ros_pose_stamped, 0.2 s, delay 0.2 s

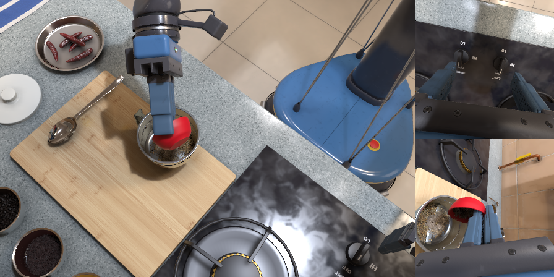R 775 -187 1071, 62 64 -46, 44 20 87, 7. L 683 216 1014, 0 0 -100, 0 100 0, 94. Camera 925 6 1580, -32 -24 -92, -65 76 3
right_pose: {position: {x: 0.7746, y: -0.1875, z: 1.0710}, orientation: {x: 0.392, y: 0.758, z: 0.498, w: 0.151}}
right_gripper: {position: 0.0073}
left_pose: {position: {x: 0.6827, y: 0.2156, z: 1.0141}, orientation: {x: 0.000, y: -1.000, z: 0.000, w: 0.000}}
left_gripper: {position: 0.0940}

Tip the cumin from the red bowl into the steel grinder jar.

right_pose: {position: {x: 0.7705, y: -0.2014, z: 1.0699}, orientation: {x: 0.388, y: 0.686, z: 0.601, w: 0.131}}
right_gripper: {position: 0.0000}
